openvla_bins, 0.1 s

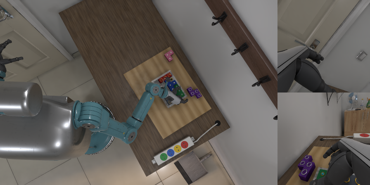R 267 10 1312, 66 -27 70, 50 85 -14, 46, tips 15 5 124, 15 88 125, 7 44 72. L -670 -229 1174, 78 -58 23, 61 79 -7, 96, tips 15 12 123, 21 -106 124, 4 -106 125. Camera 1371, -1 -16 -99

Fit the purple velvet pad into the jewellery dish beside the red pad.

140 124 131 128 128 128 123 128 128 128 128 128 128 128 128 128 128 128 128 128 128 128 255 128 128 128 128 128 128 128 128 128
